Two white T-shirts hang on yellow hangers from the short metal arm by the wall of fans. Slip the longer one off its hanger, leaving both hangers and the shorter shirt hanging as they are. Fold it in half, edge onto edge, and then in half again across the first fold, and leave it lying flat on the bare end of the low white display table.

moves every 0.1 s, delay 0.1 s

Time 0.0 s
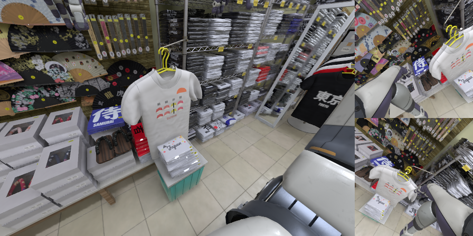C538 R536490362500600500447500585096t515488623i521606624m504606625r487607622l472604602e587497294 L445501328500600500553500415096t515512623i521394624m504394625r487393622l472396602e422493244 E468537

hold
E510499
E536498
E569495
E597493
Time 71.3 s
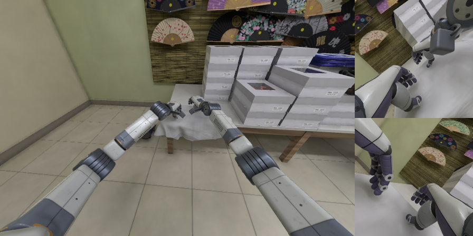C535 R522604428478577560473437573038t514521624i521574626m504574625r488575622l473577609e562590304 L498605405518588544467547418038t514478624i521426626m504426625r487425621l472423609e426599307 E505534

Rt501497501
Lt501505501
Rt501496501
Lt502506501
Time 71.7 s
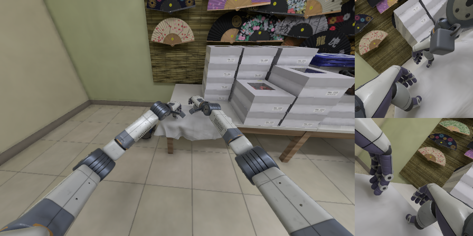C535 R522604428478577560473437573038t515521624i521574626m504574625r488575622l473577609e562590304 L498605405518588544467547418038t514478624i521426626m504426625r487425621l472423609e426599307 E505534

hold
Rt502496500 Lt502507500
Rt502495500
Lt502508501
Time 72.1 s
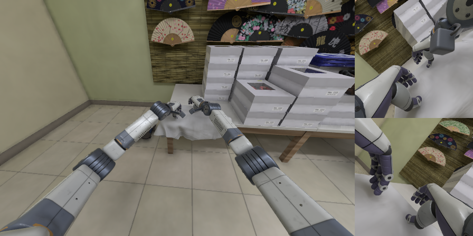C535 R522604428478577560473437573038t515521625i521574626m504574625r488575622l473577609e562590304 L498605405518588544467547418038t515479624i521426626m504426625r487425621l472423609e426599307 E505534

Lt502508501
R500504500 L500506501
R501505500t501494500 Lt502508501
R502506499499500500500 L499508504t502508501
R504506498498501500500 L498509508t502508501
R508506496t501493501 L497510514501501500500t501508501
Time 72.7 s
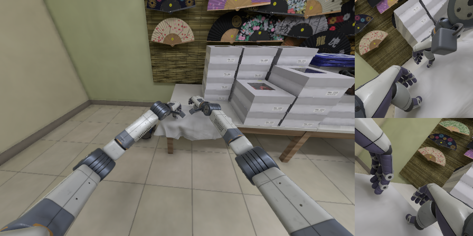C535 R522604428478577560473437573038t515521624i521574626m504574625r488575622l473577609e562591304 L498605405518588544467548418039t516480624i521426626m504426625r487425621l472423609e426598307 E505534

R512507494497500500500 L496511521502501500500
R513507490497500499500t500492501 L495511526503500500500t498507501
R513506487496500499500t499491501 L496512530503500499500t496505501
R511506482496500499500t498490501 L499511532504501499500t495506501
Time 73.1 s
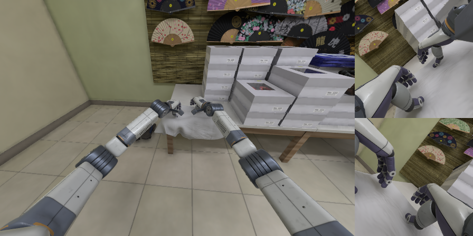C535 R525605425479579558473438574037t517522624i521574626m504574625r488575622l473577609e566593302 L497605412519587546467550420041t520482624i521426626m504426625r487425621l472423609e428596309 E505534

R508506479496500499500t497490501 L502511531504501499500t494506501
R502507476496500499500t497490501 L505511529504501499500t494507500
R498507474496500499500t498489501 L508511526504501499500t494507500
R493506473496500499500 L510511522504501499500
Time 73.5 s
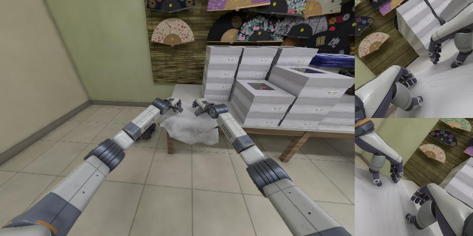C535 R528605417480581555472442576037t515522624i521574626m504574625r488575622l473577609e573600298 L499605424522584549466554423040t516480625i521426626m504426625r487425621l472423609e436590313 E505534

R489506474496500499500t500488501 L512511518504501498500
R485507477 L512511514504500498500
R484507480497500499500 L511511510504500499500t500507501
R485507484497500499500t502488501 L509511507503500499500t502507501
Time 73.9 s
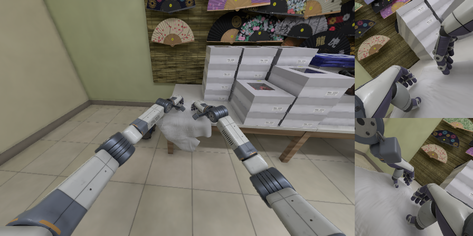C535 R524605407481583552472445578039t513520624i521574626m504574625r488575622l473577609e575606294 L503605431525581553466559427040t511480624i521426626m504426625r487425621l472423609e446585315 E505534

R489507489t503488501 L506511505t503508501
R494507494498500500500t504488501 L503510503t504508501
Rt505488501 Lt505509501
R499507499 Lt505509501
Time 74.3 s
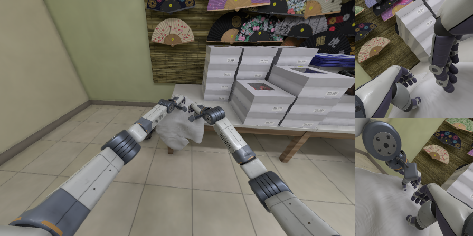C535 R520605402482584551471446579039t512520624i521574626m504574625r488575622l473577609e574609292 L506605433525579556467561428039t511480624i521426626m504426625r487425621l472423609e450583315 E505534

Rt506488501 Lt505509501
Lt505509501
L501510500t505510501
R499501500t505488501 L501504500t505510501
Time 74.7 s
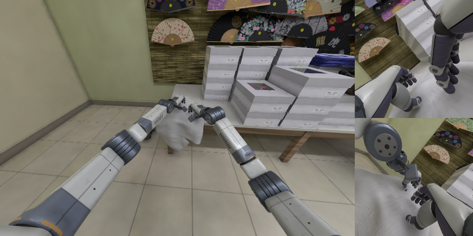C535 R520605402482585550471447579039t514519624i521574626m504574625r488575622l473577609e574609292 L506605433525579556467561428039t513479624i521426626m504426625r487425621l472423609e451583315 E505534

R499493500e502493504 L500495500500501499500t505510501
R499482500498500500500 L494484498501501498500t505510501
R501474500497501500500t503490499i500504500m500505500r500504500l500505500 L486475495503502498500t503511500i500496500m500496500r500496500l500496500
R501475501495501499500t499498499i500505500r500505500 L472476491505504497500t500517499i500484500m500484500r500484500l500488500e455508498
